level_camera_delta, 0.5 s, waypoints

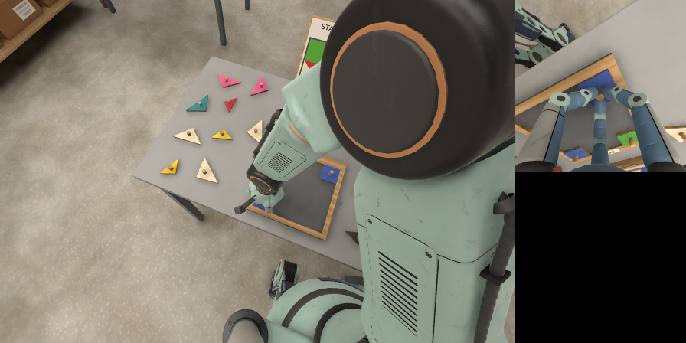R 24 680 200, 0 100 4, -17 -4 98, 7, tips 0 -13 146, 11 6 146, -9 5 146. Base. Head 21 67. Camera 714, 0 92 39, 100 0 0

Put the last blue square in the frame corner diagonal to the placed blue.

R499499500501500500511t500493500i506504500m494504500
